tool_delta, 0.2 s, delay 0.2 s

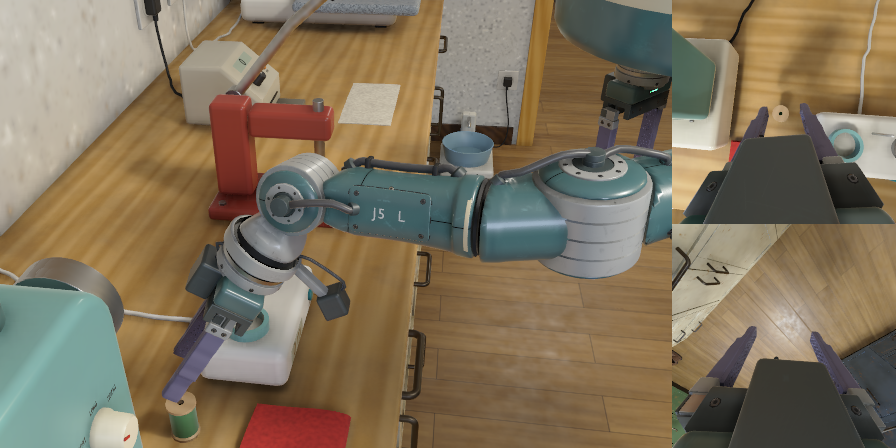R 372 474 844, 0 100 0, 81 0 59, 80. L -157 490 507, -54 84 0, 0 0 100, 46. Camera 572, -1 54 84, 100 2 0

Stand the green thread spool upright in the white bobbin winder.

L500492507502501498500
